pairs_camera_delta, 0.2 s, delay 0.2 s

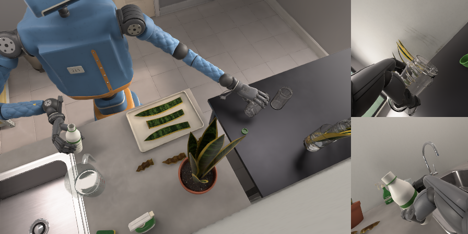R -417 107 927, 85 51 9, -30 64 -71, 37, tips 16 17 123, 26 69 125, 6 73 125, -15 76 121. L 449 -71 1205, 68 48 55, -53 -20 83, 64, tips 17 -6 124, 27 -86 125, 6 -88 125, -16 -88 121. Camera 1134, -1 -46 -89

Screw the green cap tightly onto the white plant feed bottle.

R: position x=+0 y=+0 z=-1 rotation rx=-0.1 ry=-0.1 rz=+0.1 grip=-15 thumb thumb_x=+3 thumb_y=+31 thumb_z=-8 index index_x=-1 index_y=-18 index_z=-5 middle middle_x=+0 middle_y=-11 middle_z=-3 ring ring_x=+0 ring_y=-3 ring_z=+0 | L: position x=-1 y=-6 z=-9 rotation rx=-14.6 ry=-9.6 rz=+1.1 grip=-15 thumb thumb_x=+3 thumb_y=-36 thumb_z=-6 index index_x=-2 index_y=+21 index_z=-2 middle middle_x=+0 middle_y=+11 middle_z=-1 ring ring_x=+0 ring_y=+6 ring_z=+0
